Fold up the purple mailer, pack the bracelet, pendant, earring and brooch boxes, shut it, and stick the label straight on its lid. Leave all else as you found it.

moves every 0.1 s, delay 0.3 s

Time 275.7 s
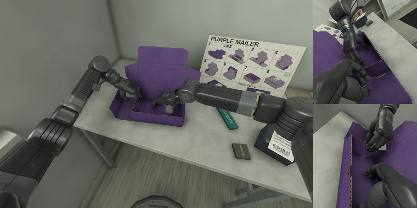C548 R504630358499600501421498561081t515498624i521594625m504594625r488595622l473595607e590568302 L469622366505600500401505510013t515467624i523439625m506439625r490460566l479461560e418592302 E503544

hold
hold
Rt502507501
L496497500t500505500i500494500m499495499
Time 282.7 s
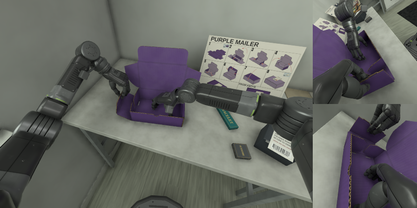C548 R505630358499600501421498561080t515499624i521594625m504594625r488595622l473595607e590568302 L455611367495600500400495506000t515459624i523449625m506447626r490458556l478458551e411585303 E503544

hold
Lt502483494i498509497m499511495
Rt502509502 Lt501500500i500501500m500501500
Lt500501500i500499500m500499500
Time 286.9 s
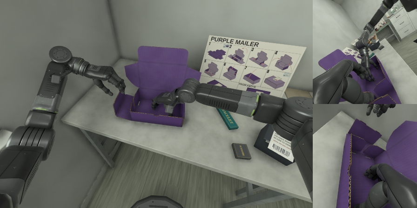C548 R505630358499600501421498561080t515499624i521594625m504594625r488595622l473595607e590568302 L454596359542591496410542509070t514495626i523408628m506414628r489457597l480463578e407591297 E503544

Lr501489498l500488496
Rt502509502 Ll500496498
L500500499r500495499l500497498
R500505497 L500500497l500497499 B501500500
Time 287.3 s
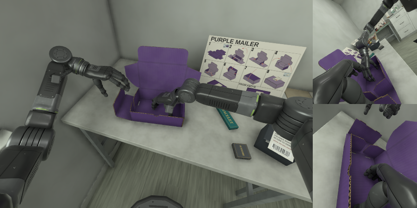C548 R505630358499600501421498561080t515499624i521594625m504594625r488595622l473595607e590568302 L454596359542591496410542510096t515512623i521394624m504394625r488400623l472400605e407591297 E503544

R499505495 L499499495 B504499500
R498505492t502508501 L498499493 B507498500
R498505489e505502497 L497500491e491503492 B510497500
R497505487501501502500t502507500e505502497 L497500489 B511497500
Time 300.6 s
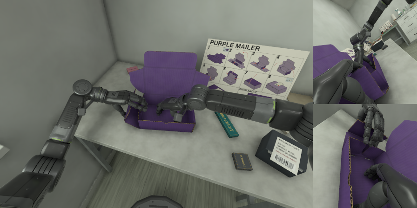C548 R511630349498600501420498560080t515499625i521594625m504594625r488595622l473595607e599568297 L472618346555583497417555504096t515510623i521395624m504394625r487393622l472396602e411612280 E503544

R509497501501497501500t500498500 Lt499500500
R507502501501498500500t500497500 Lt499500500
R504504501 Lt499501500
R501505500
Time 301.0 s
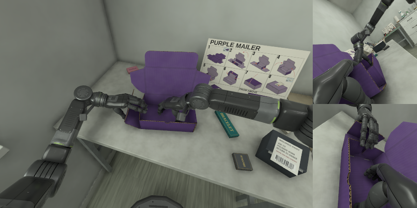C548 R513629349497600502419497558077t515502625i521594625m504594625r488595622l473595607e601567295 L473621346559581497419559504096t516511623i521395624m504394625r487393622l472396602e412613278 E503544

R500505499e499499501
R501507498
Rt500501500
hold
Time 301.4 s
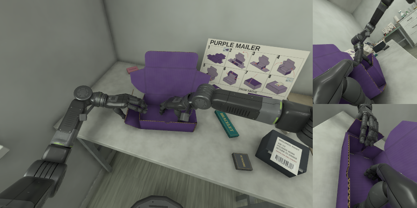C548 R514630350497600502418496557081t515499625i521594625m504594625r488595622l473595607e601567295 L473621346559581497419559504096t515512623i521395624m504394625r487393622l472396602e412613279 E503544

hold
Rt500502500 L505495498500499502500
L510491497500498504500e497498501
L513489497501499505500e497496503
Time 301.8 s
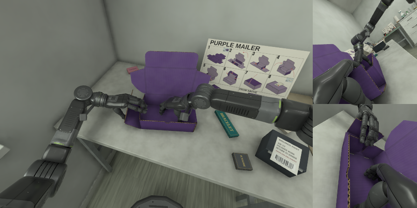C548 R514630350498600502418497557081t515498624i521594625m504594625r488595622l473595607e601567296 L473621346559581497419559504096t515512623i521395624m504394625r487393622l472396602e412613279 E503544

L512488498501499504500
L512489498500500503500
Rt500503500 L512488499t501498501
L511488499500500498500
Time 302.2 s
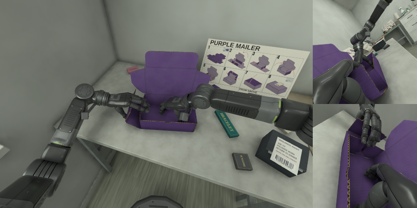C548 R514630350498600502418497557081t515498624i521594625m504594625r488595622l473595607e601567296 L476618346554584498416554503096t514513623i521395624m504394625r487393622l472396602e412612280 E503544

L509488499500500494500
R501506498t500503501 L508489498500500489500
Rt500503501 L507489498500500486500t501498501
L506490499499500484500
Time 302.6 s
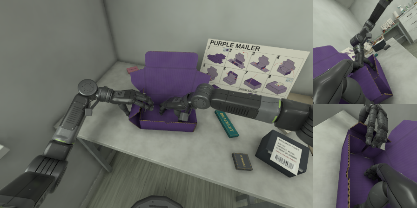C548 R514630350498600502418497557081t515498624i521594625m504594625r488595622l473595607e601567296 L481613345555584498416555503096t515513623i521395624m504394625r487393622l472396602e413612282 E503544

Rt500504501 L505492499499500485500
L508495499500500490500
Rt500505501 L510498498
L508499498
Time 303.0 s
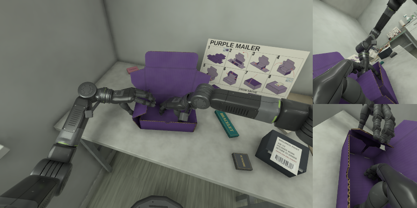C548 R514630350498600502418497557081t515498624i521594625m504594625r488595622l473595607e601567296 L484609345570571498429570502096t515513623i521395624m504394625r487393622l472396602e418615279 E503544

Lt500496501
Rt501505501
L501500500
hold
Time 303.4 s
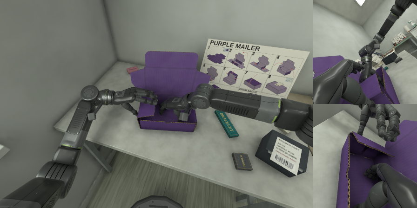C548 R514630350498600502418497557081t515498624i521594625m504594625r488595622l473595607e601567296 L486608345574567498433574503096t515513623i521395624m504394625r487393622l472396602e419616279 E503544

Rt501505500 Lt500496502i500505501m500506500r500506500l500504502
Li500511501m500512500r500511500l500508504
Li500513500m500512500r500511500l500507504
Rt501506501 Li500511500m500512500r500511500l500505503
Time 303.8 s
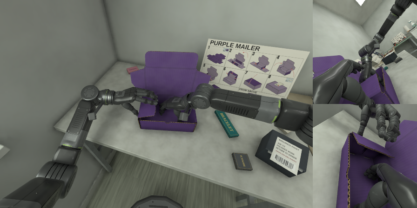C548 R514630350498600502418497557081t515499625i521594625m504594625r488595622l473595607e601567296 L486608345574567498433574503096t515512623i521395624m504394625r487393622l472396602e419616279 E503544

Lt500499500i500511500m500512500r500511500l500507503
Lt500501500i500505500m500511500r500511500l500510503
Li500504500m500505500r500504500l500510502
Lt500491502i500501500m500499500r500505500l500508500
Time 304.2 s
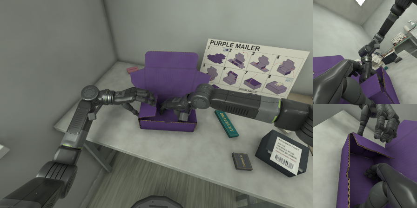C548 R514630350498600502418497557081t515498624i521594625m504594625r488595622l473595607e601567296 L486608345574567498433574503086t515511623i521411625m504410625r487409622l472405607e419616279 E503544

Rt501506501 Lt500486503i500503500m500499500
Lt500486503i500503500r500504500l500502500
Li500503500m500502500r500503500l500501500
Rt501507501 Lt500490502i500502500l500502500
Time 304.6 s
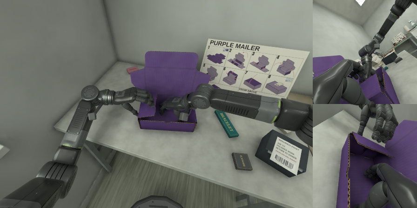C548 R514630350498600502418497557081t515499624i521594625m504594625r488595622l473595607e601567296 L486608345574567498433574503079t515510624i521416625m504416625r487417622l472417609e419616279 E503544

hold
hold
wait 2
Lt500492501
Rt502508501
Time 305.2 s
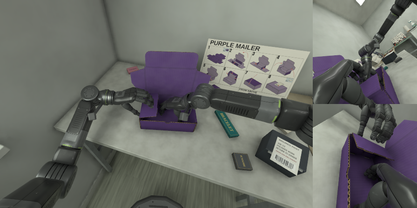C548 R514630350498600501418498557081t515499624i521594625m504594625r488595622l473595607e601567296 L486608345574567498433574503072t515506624i521420625m504418625r487421622l473420609e419616279 E503544

hold
hold
hold
hold
hold
hold
hold
Rt501508501
Rt501509501
hold
hold
hold
hold
hold
hold
hold
hold
Rt502509501
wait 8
Rt501510501
hold
hold
hold
hold
hold
L501499500
L500500501499500499500
L500501501
L500501501t500491501i500502500m500502500r500502500l500501500
Rt502509501 L500501500
L500501500
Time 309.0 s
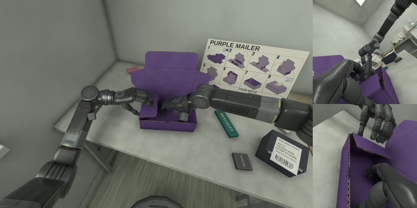C548 R515630350498600501418498557080t515499624i521594625m504594625r488595622l473595607e601567296 L486608345574567497433574502071t515504625i521420625m504418625r487421622l473420609e419616279 E503544

L500501500
L500501500
L500501500t500493501i500502500m500502500r500502500l500502500
L500501500
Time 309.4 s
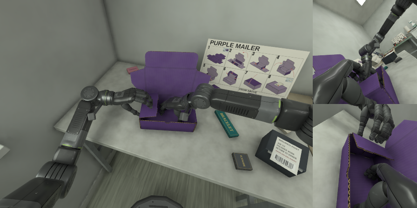C548 R515630350498600501418498557080t515499624i521594625m504594625r488595622l473595607e601567296 L485609345574567497433574502066t516501625i521422625m504419625r487423622l473421609e419616279 E503544

L500502500l500502500
L500502500t499494500i500501500m500501500r500501500
L500502499l500501500
Li500502500m500501500r500502500l500501500
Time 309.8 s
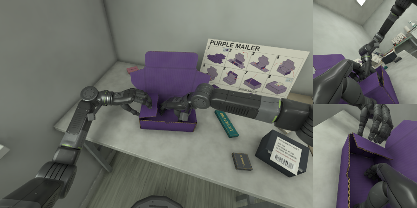C548 R515630350498600501418498557080t515499624i521594625m504594625r488595622l473595607e601567296 L485610345574567497433574502062t516499625i520423625m504421625r487424622l473422609e419616279 E503544

L500501500t500495500i500502500m500502500r500502500l500502500
L500502500t500495500i500502500m500503500r500503500l500503500
L500502500t500495500i500502500
L500502500t500494500i500503500m500503500r500503500l500503500
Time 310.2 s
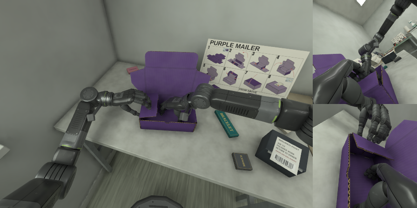C548 R515630350498600501418498557080t515499624i521594625m504594625r488595622l473595607e601567296 L484610345574567497433574502058t515496625i520425625m504422625r487426622l473424609e419616279 E503544

L500502500t500494499i501492500m500494500r500490500l500493500
L500502500t500493499
L500501500t499493499l500493500
L500501500i500498500l500496500
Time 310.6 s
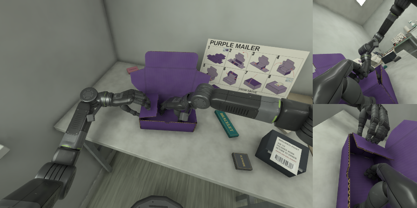C548 R515630350498600501418498557080t515499624i521594625m504594625r488595622l473595607e601567296 L484611345574567497433575502051t515492625i520427625m504425625r487429622l473427609e419616278 E503544

L500501500t499494500
L500501500
L500501500t500495500
L500501500
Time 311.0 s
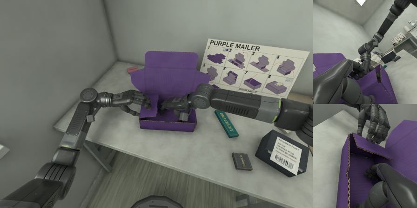C548 R515630350498600501418498557080t515499624i521594625m504594625r488595622l473595607e601567296 L483612345574567497433575502056t515489624i521419626m504419625r487418622l473417609e419617278 E503544

L499501500
L499502500
L501502500500500504500
L503502500499500511500t499499500
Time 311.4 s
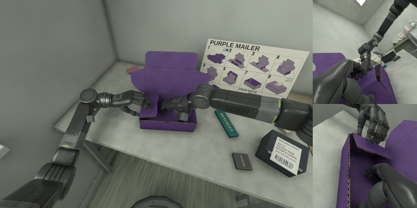C548 R515630350498600501418498557080t515499624i521594625m504594625r488595622l473595607e601567296 L483613345575567497433575502053t515487624i521419626m504418625r487418622l473417609e418617278 E503544

Rt501508500 L505502501498501516500
L505503501497501518500t499501500
L505503501498502518500
Rt501508501 L505503500498502518500t500502501m499500500
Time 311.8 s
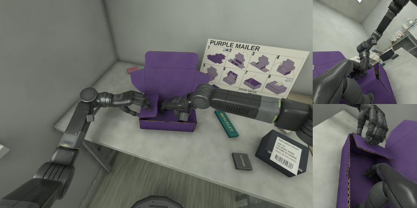C548 R515630350498600501418498557080t515500624i521594625m504594625r488595622l473595607e601567296 L483614345567574496426567501051t515485624i521419626m504418625r487418622l473417609e417614280 E503544

L505503500498501518500
L505504501498501518500t501502500
L505504501497501519500
L505504501497501519500m500501500
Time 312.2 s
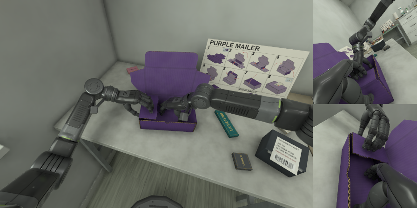C548 R514630350498600501418498557080t515499624i521594625m504594625r488595622l473595607e601567296 L484616346546588492411546501053t514487625i521419626m504418625r487418622l473417609e415609287 E503544

L505504500498501518500
L505504500498501518500
Rt501508502 L504503500498501514500t500499500
L503501500m501500500
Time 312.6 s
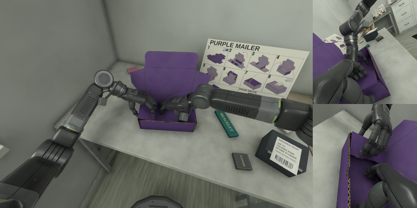C548 R514630350498600501418498557080t515499624i521594625m504594625r488595622l473595607e601567296 L485618346520597488402521501055t515488624i521419626m504418625r487418622l473417609e417603294 E503544

hold
hold
Lt500498500
Lt500499500i500503500r500503500l500503500
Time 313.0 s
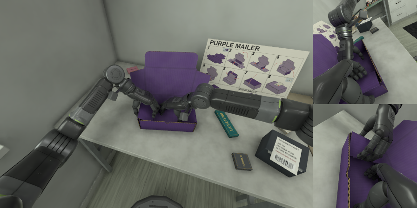C548 R514630350498600501418498557080t515500625i521594625m504594625r488595622l473595607e601567296 L486620346505599485400505502055t515489624i521419626m504419625r487418622l473417609e420600297 E503544

Rt501508500 L501498500501500500500i500505500r500505500l500505500
Rt501507500 L502497501502501499500i500505500r500505500l500505500
L502496501t500499500i500505500r500500499l500505500
L502497500501500501500t500491500m500502500r500502499l499502500
L501499500501500505500t501476497i499509498m500505499r500503499
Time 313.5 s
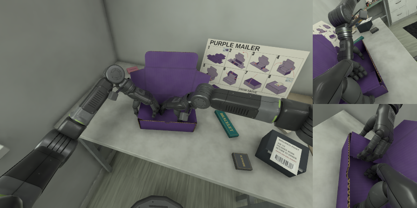C548 R514630350498600501418498557080t515499625i521594625m504594625r488595622l473595607e601566296 L486619346505599486400505502055t515490624i521422626m504419625r487421622l473421609e420600297 E503544

L501501499501501508500t502464492i499515496m500509498r500504500
Rt501507501 L501502499501501509500t502466491i499515496r500504500
L503503499501501510500t503468491i500514497m500510499r500504500l500502500
Rt503511501 L504502499501502510500t502479494i500509499l500508500
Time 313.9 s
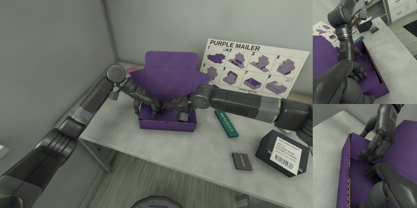C548 R514630350498600501418498557080t515499624i521594625m504594625r488595622l473595607e601567296 L486619347501599488400501503043t516483624i521429625m505422624r487423621l472423609e420598299 E503544

Rt504512502 L504503498501502510500t501490498i500502501m500503501r500502500l500508500
Rt504512502 L503504498501501511500t500496499i500500501m500498501
Rt505512502 L502506498501501510500t500499500i500497501m500497501
Rt505512502 L501505499500501507500t500501500i501496501m500497501
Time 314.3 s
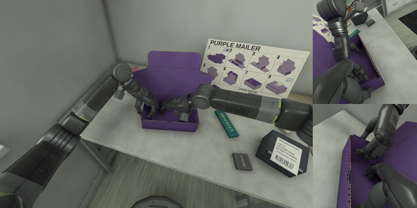C548 R515630350498600502418498557083t513496624i521594625m504594625r488595622l473595607e601567296 L486620347487599489401487505020t516471623i520438623m505433623r488427621l472429609e423595301 E503544

Rt505512501 Lt500502501i501496501m500497501
Rt505512501 Lt500502500
Lt499502500i500498500
Rt505513502 Lt500502500
